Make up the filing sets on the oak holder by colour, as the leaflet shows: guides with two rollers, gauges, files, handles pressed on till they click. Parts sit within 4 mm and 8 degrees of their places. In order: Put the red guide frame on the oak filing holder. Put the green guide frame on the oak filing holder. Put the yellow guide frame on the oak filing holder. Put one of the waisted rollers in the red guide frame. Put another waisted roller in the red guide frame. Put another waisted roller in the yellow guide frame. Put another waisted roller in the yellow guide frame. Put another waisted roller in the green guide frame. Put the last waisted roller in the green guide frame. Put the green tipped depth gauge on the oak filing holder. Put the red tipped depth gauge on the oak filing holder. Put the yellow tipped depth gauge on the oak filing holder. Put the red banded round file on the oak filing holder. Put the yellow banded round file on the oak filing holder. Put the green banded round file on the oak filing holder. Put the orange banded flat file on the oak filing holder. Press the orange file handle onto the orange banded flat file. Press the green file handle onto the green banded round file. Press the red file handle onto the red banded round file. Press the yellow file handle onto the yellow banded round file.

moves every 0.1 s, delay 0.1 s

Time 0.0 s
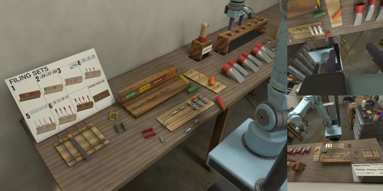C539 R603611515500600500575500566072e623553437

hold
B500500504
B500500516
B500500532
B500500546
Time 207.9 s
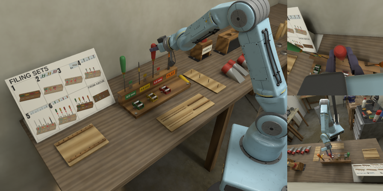C539 R510637515426549546552500585025e585563438

hold
hold
hold
R499500499
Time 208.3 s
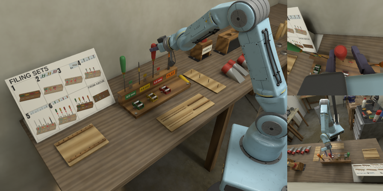C539 R510637515426549546552500585038e585563438

R498500496
R498500495
R501499497
R504497497
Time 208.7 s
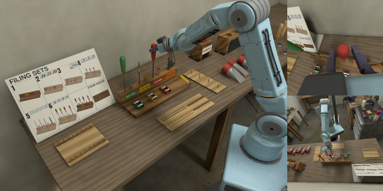C539 R509637514426549546552500585038e585563437

R507495495
R508494494
R509494495
R507496496
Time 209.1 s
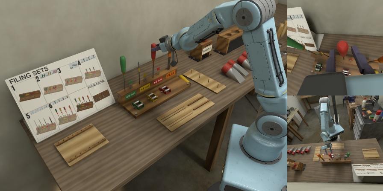C539 R513635512426549546553500585038e588561436

hold
hold
hold
R505497497
R511495495500500500493
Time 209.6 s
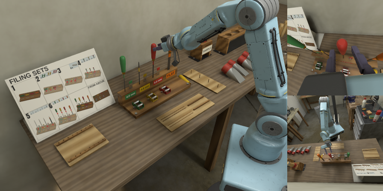C539 R514634511426549546552500585038e589560435

R518499496498501498500
R522508500496503495500
R525522508494506491500
R525533515493508489500e498505515
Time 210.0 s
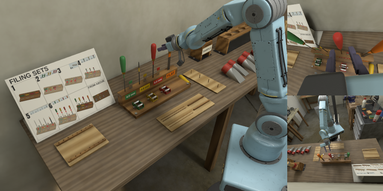C539 R521634510429553546554501584031e594558433

R524539519492509488500
R525539519492509488500
R523538517492508488500
R522536517492508489500e485512519
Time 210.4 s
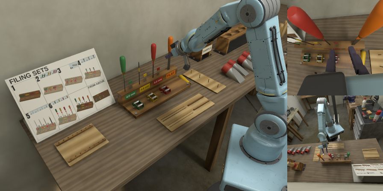C539 R532650517445569547565499576031e592561441

R523537517492509489500e473516513
R523538516492509488500e466520511
R525540518491509487500
R526539519492509487500
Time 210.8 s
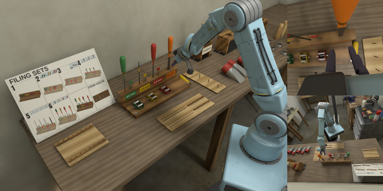C539 R541666525464583543573496568031e582568448

R525540517492509488500
R524539517492509489500
R517533514494506491500
R507523510497503495500
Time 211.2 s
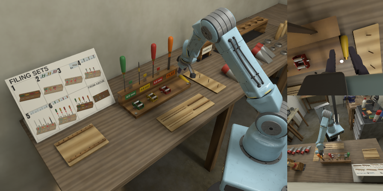C539 R552683533485592536580491559031e566582454

R503512505
R501505502
hold
hold
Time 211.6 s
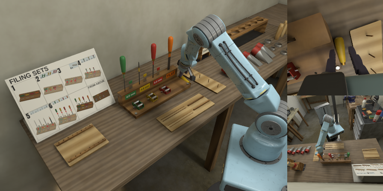C539 R554690536490594533582489557031e562588458

R499501500
R499504501
R499508503
R500510504
R502507504
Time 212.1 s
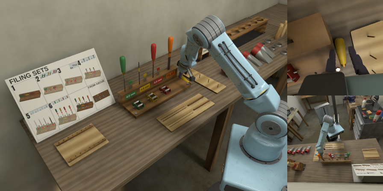C539 R554692536490594533582488557031e562589459

R505502505
R506500504
R506500504
R506501504
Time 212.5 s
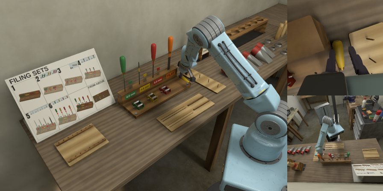C539 R555694538490594533582488557031e563590462

R507502505
R506502504
R506503504
R506503504
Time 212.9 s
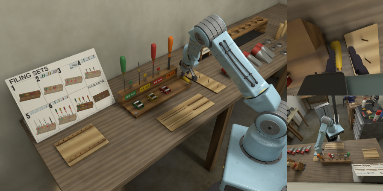C539 R558693540490594534582488557031e565590464

R506503504
R504501503
R500499500
R496498498
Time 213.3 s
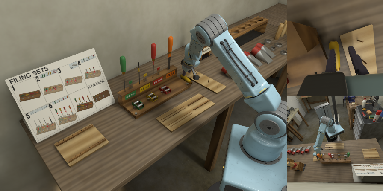C539 R560693542490594534582489557031e566589465

R493497496
R493497495e492501492
R494498495e492501492
R496499497e496500496
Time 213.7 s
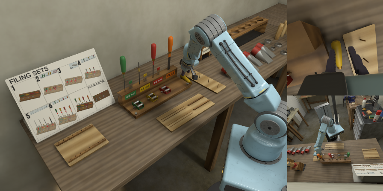C539 R558692540490594533582488557031e564589463

Re500500499
hold
hold
R499501499500501500500
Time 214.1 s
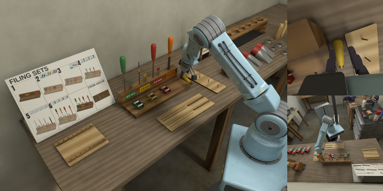C539 R557692539490594533582488557031e563590461

R499503497500502500500
R499507495500503500500
R499510496500503500500
R499512499
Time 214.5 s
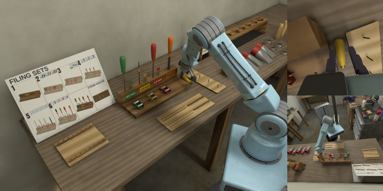C539 R557693538491594534583489554031e562590461

R500511503
R500513504
R500514505500500499468
hold
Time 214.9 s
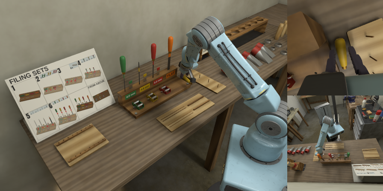C539 R557694538490594534584489553031e562591462

hold
hold
hold
hold
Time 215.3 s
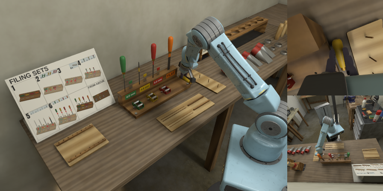C539 R557694538491593534584489553018e562591462

R500514503
hold
hold
R500513503499500500515
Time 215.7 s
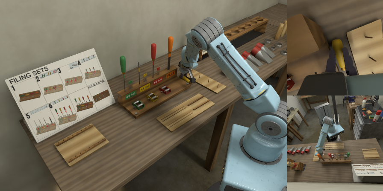C539 R557694538492593535584488553017e561591461

R500511502
R501506502
R500494500
R501493500
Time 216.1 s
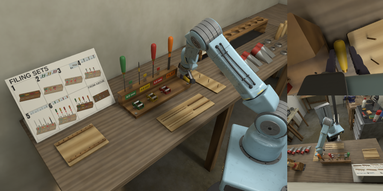C539 R557696539492594534584488553032e561593463

R502497502499499500500
R502500504497499498500
R502502504495499497500
R500505503496499498500
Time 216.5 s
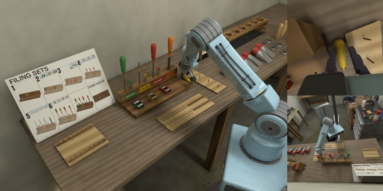C539 R557695540493595531583488554032e561593462

R501506502
R500506500
R499506499
R499504499
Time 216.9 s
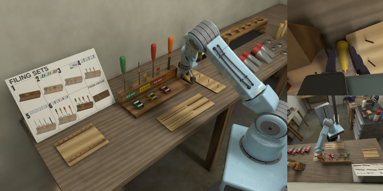C539 R557697540494596529583489555032e560595464

hold
hold
hold
R501501500
R502501500502499501500
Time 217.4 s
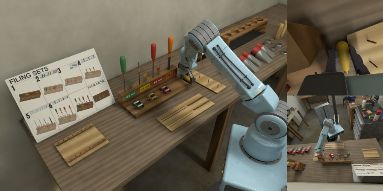C539 R557698540494596529583489555032e560596464

R503501501503499502500
R504500501504499503500
hold
hold
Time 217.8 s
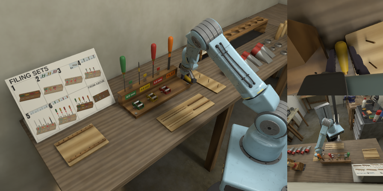C539 R558698540491594532582489556032e563593466

R499501500
R499501500500500500467
hold
hold
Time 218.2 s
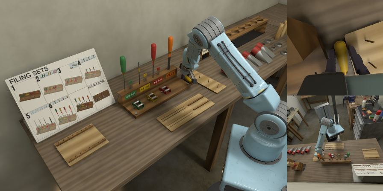C539 R559698540491594533582489556032e564593466

hold
hold
hold
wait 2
R500489500
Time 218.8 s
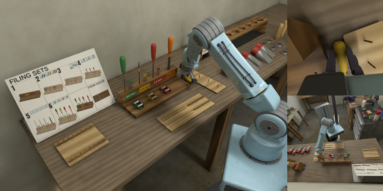C539 R559698540491594533582488556025e564593466

R500476500
R500465500
R500463500
R500461500
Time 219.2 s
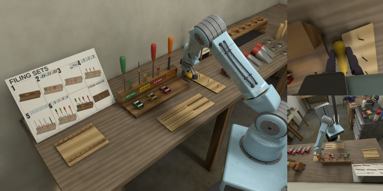C539 R559689540490594533582489556025e564589461

R500461500e501486482
R500461500e501487483
R500461501
R501462501
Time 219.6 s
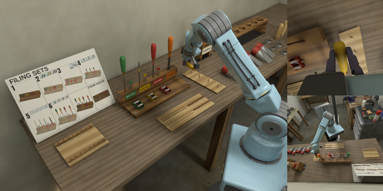C539 R558672540490594533582489556025e565582454

R500462500
R500462500
R499461500
R497464499502499500500
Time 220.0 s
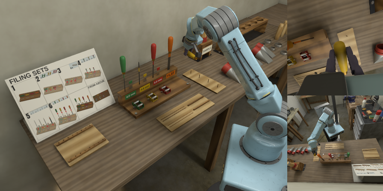C539 R559655540490594533582489556025e569576448

R494466497505498500500
R489469494509497500500e502490477
R484472492513496500500
R479474490516495501500
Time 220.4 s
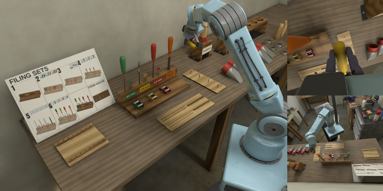C539 R556640539489591540581485557025e571571441

R479475490517494501500
R478475489518494500500
R477475488518494500500
R476476488518494501500
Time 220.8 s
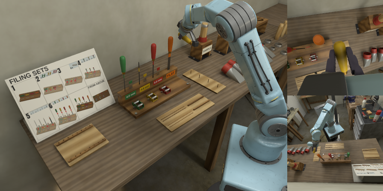C539 R547629534484578560576471558025e573567427

R477475488518494501500
R477475488518494501500
R477475487518494501500
R477475487518494501500
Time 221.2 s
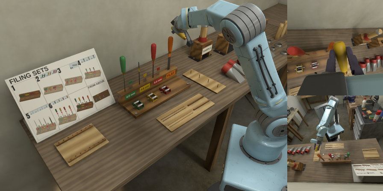C539 R537618529477560577571457555025e574565416

R476476487517494501500
R477482488515494504500
R476487487513494508500
R476494486509494512500
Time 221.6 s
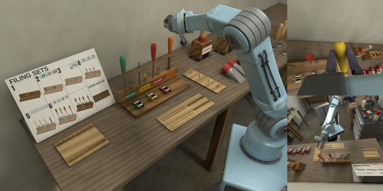C539 R527608523468538587568446549025e574564408

R476499485505494515500
R477502486504494517500
R476503485503493518500
R475503484503493518500
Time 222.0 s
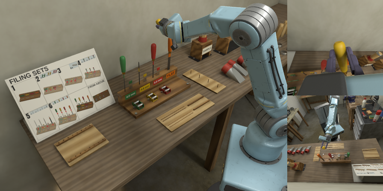C539 R517607517455521587575456550025e578562410

R476502485503493518500
R476504485503494518500
R477504485503494518500
R477503484504493518500
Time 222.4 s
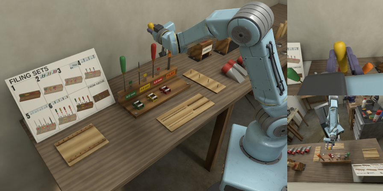C539 R506608510443503582579475555025e577563414

R477503485504494517500
R479506486503494516500
R481510487503495515500
R486517491502496511500
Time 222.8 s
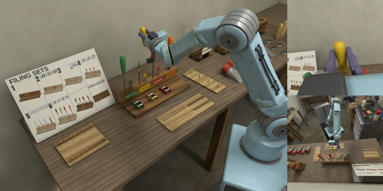C539 R497610504438484577578492562025e569568415

R490524494501497507500
R497527498501499504500
R499527499
R499521500
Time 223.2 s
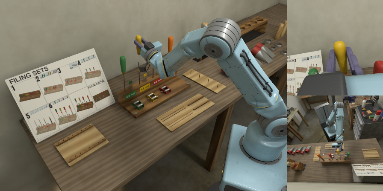C539 R493619501437475574576501565025e558576416

R500513500
hold
hold
hold
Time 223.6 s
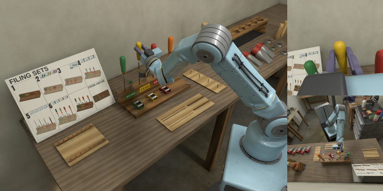C539 R492626501437474574576501565025e554579416

R500501500
R500503499
R500505497
R500506496500500501500
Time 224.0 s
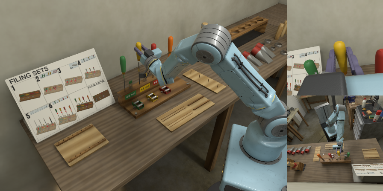C539 R492627500437474574576501565025e554580416

R500508497
R499510500
R500511502
R501511504
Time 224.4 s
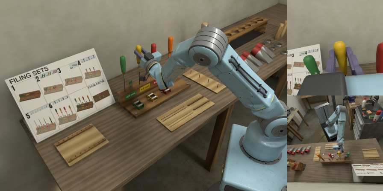C539 R492630500438474574576501565025e552582416

R501512503
R500513502
R500510500
R500506500
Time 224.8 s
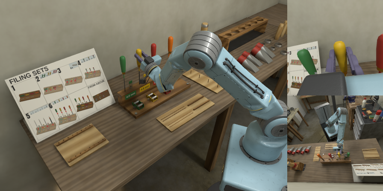C539 R492636501438474574576501565025e549585418

R500506500
R500506500
R500506500
hold
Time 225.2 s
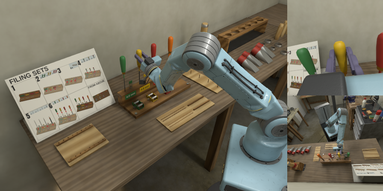C539 R493636501438472573576501565025e547587418

hold
R500504500
R500502500
R500500500
R500497500
R500495500
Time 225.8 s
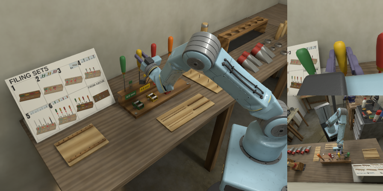C539 R493636501438473574576501565025e548586418

hold
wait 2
R500500499
R500501499
R501502499
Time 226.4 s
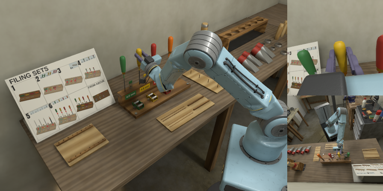C539 R493635501438473574576501565025e549585418

R501503500
R501504500500500499500
hold
hold
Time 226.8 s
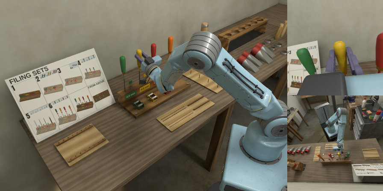C539 R493636500438474574576501565025e548586418

R500501500
hold
hold
R500501500500500500514
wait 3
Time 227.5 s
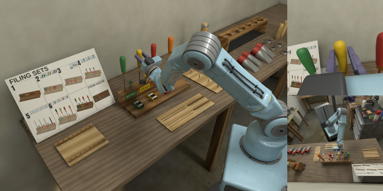C539 R493636500438474574576501565034e548586418

R499500499
R497500497
R498500495
R501500494
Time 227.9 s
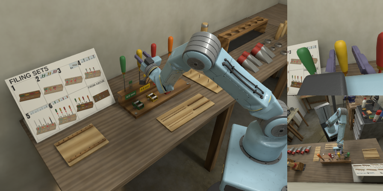C539 R492636500438474574576501565039e548586417

R506500493
R509500490
R508500491
R504500495
